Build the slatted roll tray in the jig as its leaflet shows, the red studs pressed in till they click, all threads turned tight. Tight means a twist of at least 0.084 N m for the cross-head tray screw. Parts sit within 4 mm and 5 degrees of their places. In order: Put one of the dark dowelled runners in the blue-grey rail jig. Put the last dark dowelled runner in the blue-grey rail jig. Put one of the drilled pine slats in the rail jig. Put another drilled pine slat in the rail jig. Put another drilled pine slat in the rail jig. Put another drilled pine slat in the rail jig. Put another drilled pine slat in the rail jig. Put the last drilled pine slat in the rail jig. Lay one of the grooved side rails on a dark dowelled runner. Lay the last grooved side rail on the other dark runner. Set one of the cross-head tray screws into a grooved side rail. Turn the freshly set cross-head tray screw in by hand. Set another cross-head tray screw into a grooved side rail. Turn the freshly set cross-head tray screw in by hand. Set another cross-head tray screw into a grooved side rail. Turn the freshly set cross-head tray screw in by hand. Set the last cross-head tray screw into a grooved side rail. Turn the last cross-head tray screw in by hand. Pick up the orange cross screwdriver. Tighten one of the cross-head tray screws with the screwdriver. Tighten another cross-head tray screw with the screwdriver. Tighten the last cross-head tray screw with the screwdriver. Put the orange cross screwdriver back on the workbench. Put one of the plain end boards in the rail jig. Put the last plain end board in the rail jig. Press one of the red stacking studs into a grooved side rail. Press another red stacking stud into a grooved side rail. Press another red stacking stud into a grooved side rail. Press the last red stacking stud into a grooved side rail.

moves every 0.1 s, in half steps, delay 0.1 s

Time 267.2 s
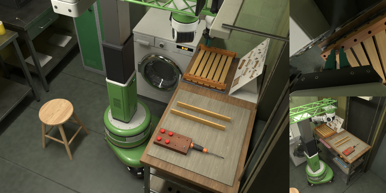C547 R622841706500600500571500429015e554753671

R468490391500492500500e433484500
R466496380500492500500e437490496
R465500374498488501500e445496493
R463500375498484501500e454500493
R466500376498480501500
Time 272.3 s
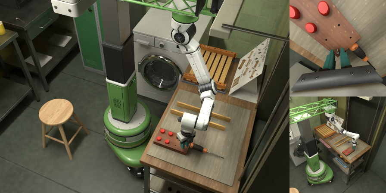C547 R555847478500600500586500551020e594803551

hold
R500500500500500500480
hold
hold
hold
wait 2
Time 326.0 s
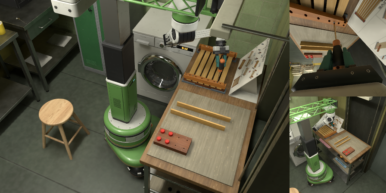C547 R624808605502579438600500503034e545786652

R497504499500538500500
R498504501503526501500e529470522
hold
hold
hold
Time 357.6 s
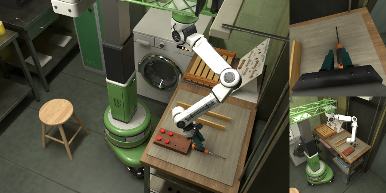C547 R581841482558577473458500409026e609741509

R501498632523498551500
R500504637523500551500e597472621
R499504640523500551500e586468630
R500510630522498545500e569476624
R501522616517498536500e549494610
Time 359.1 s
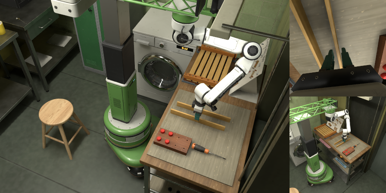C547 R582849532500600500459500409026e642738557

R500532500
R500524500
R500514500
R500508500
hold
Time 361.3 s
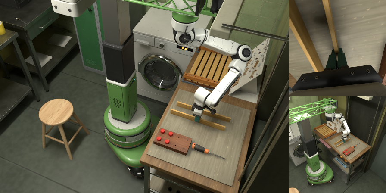C547 R582855532500600500459501409009e639761580

Re458568574
R498500501e450568569
Re444566563
Re439564557
R500492500500500500500e450548541
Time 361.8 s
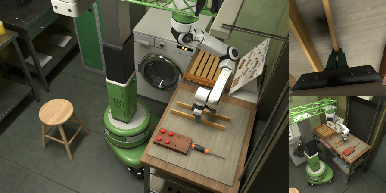C547 R582855532500600500459500409009e627779599

R500478500e477520520
R502452503500496500500e501496509
R504422511500490500500e512482512
R514416538500480500500e507474543
R528436574500468500500e491462591
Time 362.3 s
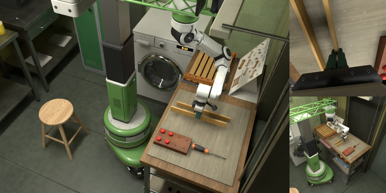C547 R582846533500600500462500407009e622783606

R538464603500460500500e473450630
R542484614501458502500e456438645
R546496617501458502500e438430643
R548498616501458502500e424424635
R551500617502458499500e412424622
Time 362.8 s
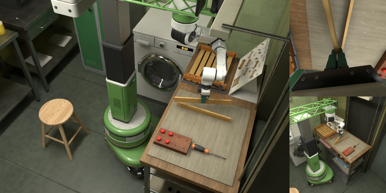C547 R592836558500600500496500400009e613769638

R554500614502456499500e404428606
R557500612500452500500e403434588
R561498610500450500500e408442568
R566498607500450500500e417452552
R571498604502448499500e429464537
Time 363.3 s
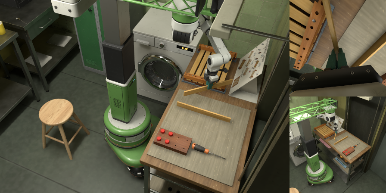C547 R607836588500600500537500407009e589751664

R575500602502450499500
R577500598499452498500
R580500596499454498500
R582500595502456499500
R586498593502460499500
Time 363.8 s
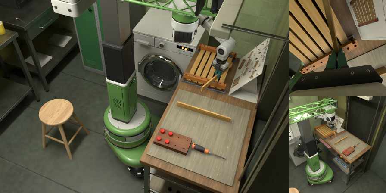C547 R627836615500600500574500433009e575745671

R588498590500466500500
R586500586499472498500
R580504580501480497500
R563508563502488499500
R541514538
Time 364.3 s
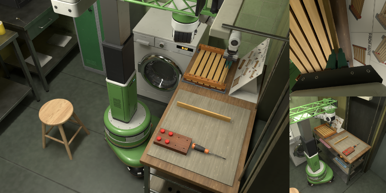C547 R649837638500600499590500457009e579746669

R520512518
R506506506502500499500
hold
hold
hold
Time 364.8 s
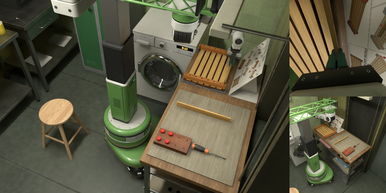C547 R655839644500600500592500460009e583748668

R495500496498500501500
R494502494495500503500
R495506496
R499508498
R502506499498500501500
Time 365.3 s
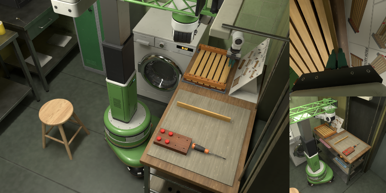C547 R654840643499600498591500460009e582749667

R505502497
R505500497
R505502497
R505502497
R505500497
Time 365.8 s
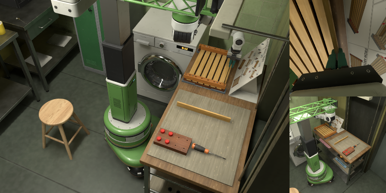C547 R655841643498600498592501460009e583750667

R504500500
R503502505
R501502509501502497500
R500502507
R500504504503500498500
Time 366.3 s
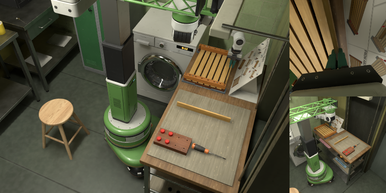C547 R656841643498600497592500460009e584751666

R500506504
Re503492501
R499502505502502499500
R497502507
R495502508504504500500
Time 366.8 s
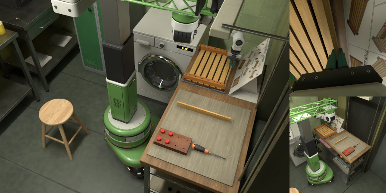C547 R656842643499600498592500460009e584750666

R495502508504504500500
R497502507
R498502504
R498504501
R500504500503500501500
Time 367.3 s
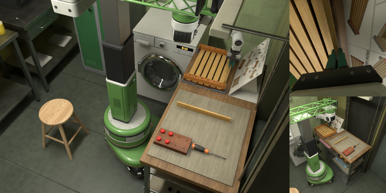C547 R655842644500600499591500459009e583750667

R499504498
hold
hold
hold
R500510500
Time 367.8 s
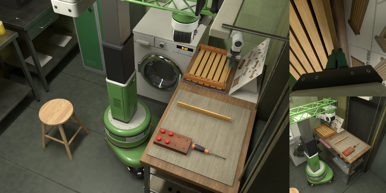C547 R655843643500600500591500459009e584750666

R502522499500498500500
R502530499
R500532500
R500526500
R500516500
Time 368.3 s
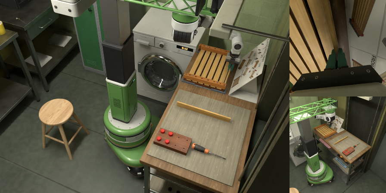C547 R655850643499600500591501460009e585754665

hold
R500502500
hold
hold
R500502500500500500513
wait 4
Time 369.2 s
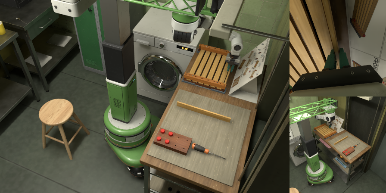C547 R655851643500600500591501459020e585755664

hold
R500490500
R500474500
R497456495500498500504
R488444484500496500500
R473452458500490500500e486468515
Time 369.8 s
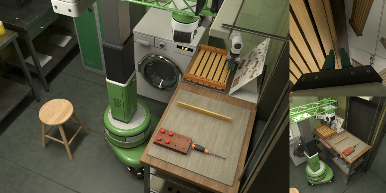C547 R655847643500600500592500460022e584753666

R451472425500480500500e486482511
R433490398500466500500e484502505
R428496390500454500500e486518499
R428498387498446501500e491530493
R426500388498440501500
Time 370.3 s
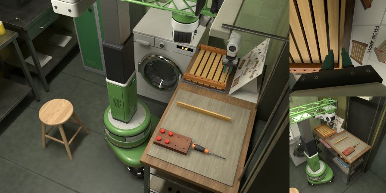C547 R642840623500600501598500483026e580750668

R426502388498436501500
R427500388500434500500
R429500388500432500500
R429500388498432501500
R427500388499434503500
